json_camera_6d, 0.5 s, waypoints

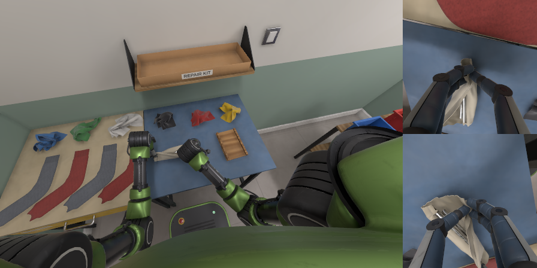R -40 131 815, -1 54 84, -18 83 -53, 0, tips 0 -8 145, 12 3 147, -12 4 147. L -270 112 825, 5 63 78, -33 -73 60, 0, tips 0 7 146, 12 -1 147, -12 -8 148. Base. Camera 1604, 0 -52 -85
{"right": {"position": [-0.040, 0.131, 0.815], "rotation": [0.984, 0.155, -0.088, -0.178, 0.827, -0.533], "gripper": 0.000, "thumb": [0.000, -0.008, 0.145], "index": [0.012, 0.003, 0.147], "middle": [-0.012, 0.004, 0.147]}, "left": {"position": [-0.270, 0.112, 0.825], "rotation": [-0.942, 0.287, -0.175, -0.334, -0.725, 0.603], "gripper": 0.000, "thumb": [0.000, 0.007, 0.146], "index": [0.012, -0.001, 0.147], "middle": [-0.012, -0.008, 0.148]}, "base": [0.000, 0.000, 0.000]}

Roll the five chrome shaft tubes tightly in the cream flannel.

{"right": {"position": [-0.035, 0.144, 0.812], "rotation": [0.984, 0.154, -0.093, -0.179, 0.827, -0.533], "gripper": 0.000, "thumb": [0.000, 0.015, 0.133], "index": [0.012, -0.015, 0.137], "middle": [-0.012, -0.014, 0.137]}, "left": {"position": [-0.257, 0.146, 0.808], "rotation": [-0.941, 0.289, -0.178, -0.336, -0.725, 0.602], "gripper": 0.000, "thumb": [0.000, -0.015, 0.133], "index": [0.012, 0.016, 0.137], "middle": [-0.012, 0.011, 0.138]}, "base": [0.000, 0.000, 0.000]}
